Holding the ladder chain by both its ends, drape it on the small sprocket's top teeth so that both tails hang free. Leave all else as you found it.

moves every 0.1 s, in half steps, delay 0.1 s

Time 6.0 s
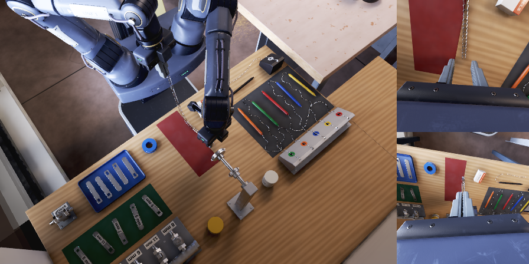C566 R472686380514598490561500579001e390640409 L509742350500600500569500572032e512663426

hold
R500498504 L500498504
hold
hold
L500498502
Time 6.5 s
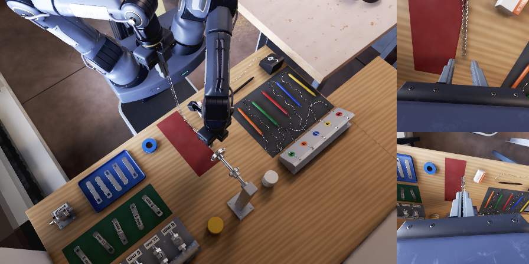C566 R472686381514599490561500579001e390640409 L509742350500600499569500572032e512663426

hold
hold
hold
L498510506500496500493
L497524510500492500500
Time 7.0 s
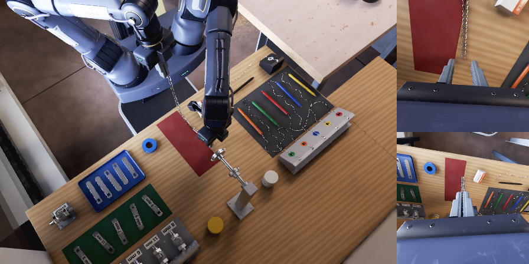C566 R472686381514599490561500579001e390640409 L509742350500600499569500572032e512663426

L497532510500492500500
L498532508500494502500
L500524506
L500514504
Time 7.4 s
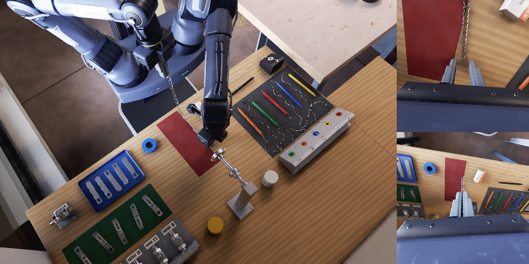C566 R472686380514599490561500579001e390640409 L509749352500600500565500576025e513664426

L500504502
hold
L500502502500500498475
hold
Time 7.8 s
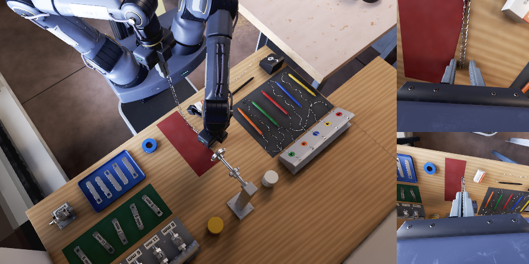C566 R472686381514599490561500579001e390640409 L509750352500600500565500576025e513664426

hold
hold
hold
hold
